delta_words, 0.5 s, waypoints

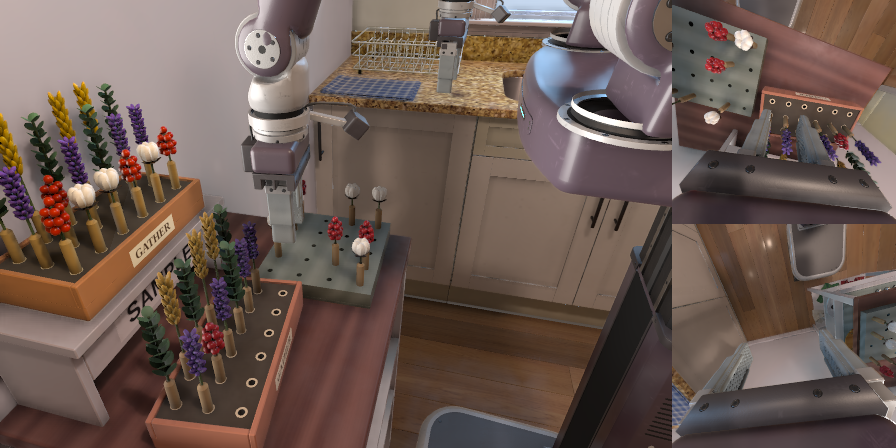R 232 263 970, 0 100 0, -32 0 -95, 94. L -65 320 504, 0 100 -1, -14 -1 -99, 37. Base. Camera 511, 0 54 84, 100 1 0

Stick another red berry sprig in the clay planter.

R away 1 tipaway 0 L right 61 down 40 away 122 tipaway 0 B500500500
